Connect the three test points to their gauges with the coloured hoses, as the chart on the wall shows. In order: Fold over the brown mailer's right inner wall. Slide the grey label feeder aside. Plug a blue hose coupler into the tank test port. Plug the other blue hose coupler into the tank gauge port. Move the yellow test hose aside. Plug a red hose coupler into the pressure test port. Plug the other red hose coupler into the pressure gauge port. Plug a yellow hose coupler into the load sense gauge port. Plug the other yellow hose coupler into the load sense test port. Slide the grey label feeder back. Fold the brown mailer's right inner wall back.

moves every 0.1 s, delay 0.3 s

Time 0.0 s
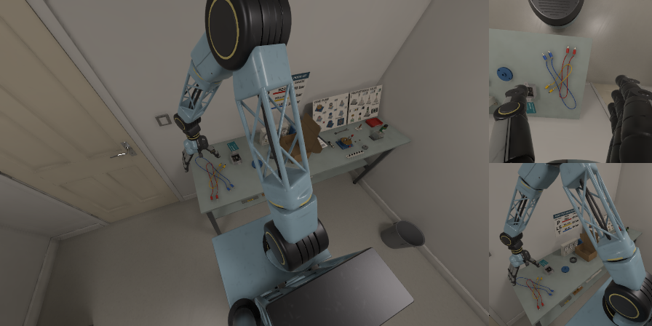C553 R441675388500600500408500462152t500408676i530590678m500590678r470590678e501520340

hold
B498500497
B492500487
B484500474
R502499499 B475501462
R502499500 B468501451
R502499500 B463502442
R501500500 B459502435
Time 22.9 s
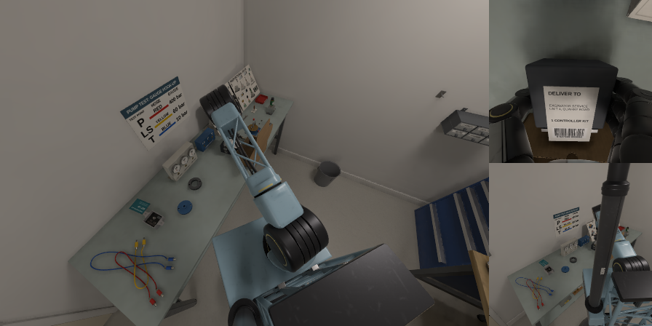C553 R471732471500600500538500593114t500430677i530567678m500568678r470568678e477587383

hold
R500498499
R500495499
R500489499
R499482498
R496474495
R493471490e492478487
R488470480
R483477473500501500500
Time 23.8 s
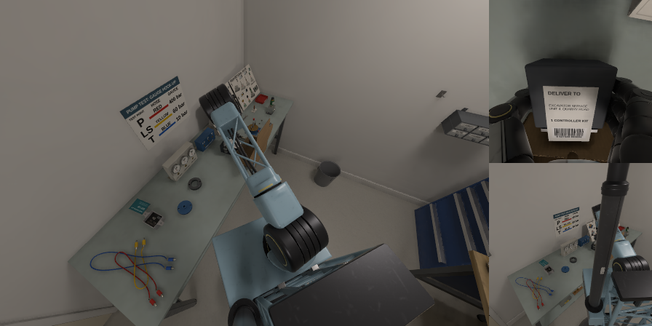C553 R471731469500600500538500592114t500430676i530567678m500567678r470568678e477585382

R479484467
R478492462500501500500
R477493462500501500500
R477492461499501500500
R478492462499502500500
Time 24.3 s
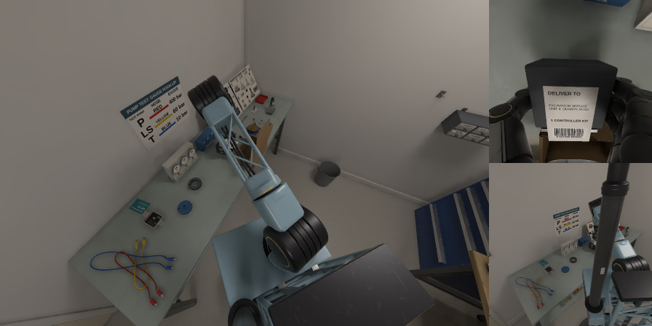C553 R464722459500600501539500592114t500430676i530567678m500567678r470568678e471574374

R479493461
R484493460
R490493459
R499493458
R505492458500501501500
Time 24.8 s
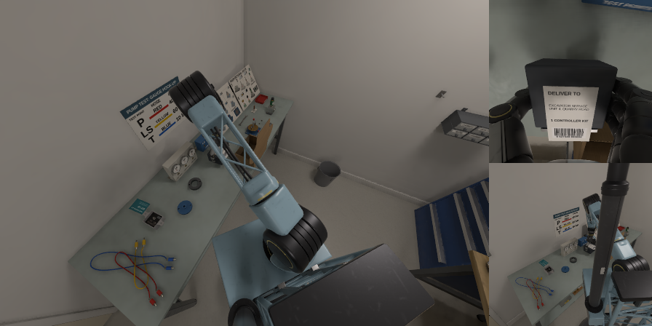C553 R452722438500600500541500591114t500430676i530567678m500567678r470568678e462566362

R513492460
R520493463e507483491
R527494467499501500500e510484495
R532493470e517483499
R535492472500502500500e523483503
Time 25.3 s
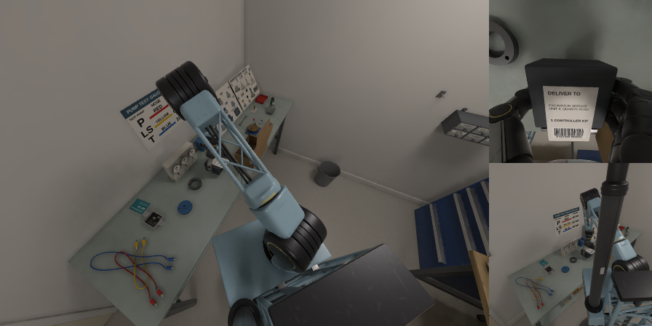C553 R452722417500600501542499591114t500430676i530567678m500567678r470568678e462556354

R536493473500502500500
R533495475
R529499479499501500500
R521504485
R514507490499501500500
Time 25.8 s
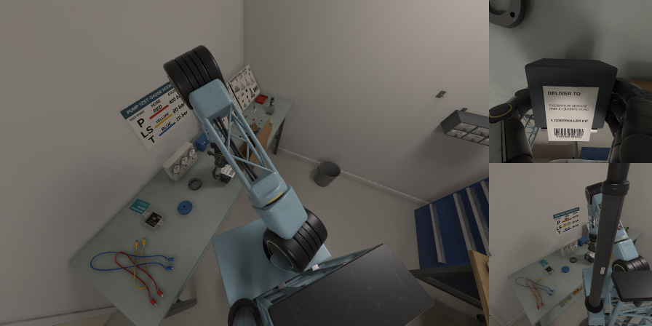C553 R468723401500600501544499590114t500430676i530567678m500567678r470568678e471547354

R506509495
R502510497
R500507499
R501502500
R501498500
